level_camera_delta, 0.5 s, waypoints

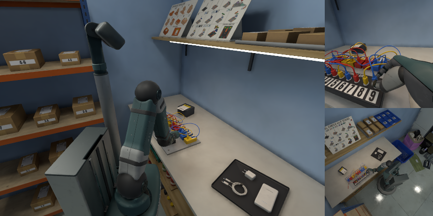R 37 675 904, -27 69 67, 91 -6 42, 0, tips 17 38 124, 17 60 125, 6 45 63. Base. Camera 742, -1 45 89, 100 3 0

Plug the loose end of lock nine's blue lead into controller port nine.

R501504494499501501500t500515495i502485495m500500500 B500500500
